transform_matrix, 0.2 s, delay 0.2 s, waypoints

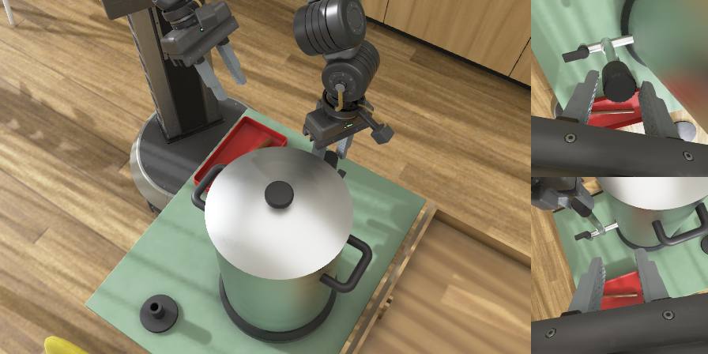R 555 -59 426, 53 21 -82, 38 -93 0, 34. L 675 75 281, 8 -13 -99, 10 -99 13, 44. Camera 1101 -245 1108, -46 21 -86, 44 90 -2
right matrix: 0.759 0.380 0.529 0.555 0.313 -0.925 0.215 -0.059 0.571 0.003 -0.821 0.426; gripper: 0.034
left matrix: 0.992 0.101 0.078 0.675 0.110 -0.986 -0.126 0.075 0.064 0.134 -0.989 0.281; gripper: 0.044

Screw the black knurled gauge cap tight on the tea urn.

right matrix: 0.759 0.380 0.529 0.555 0.313 -0.925 0.215 -0.059 0.571 0.002 -0.821 0.426
left matrix: 0.992 0.095 0.077 0.675 0.105 -0.986 -0.129 0.075 0.064 0.137 -0.989 0.281; gripper: 0.000
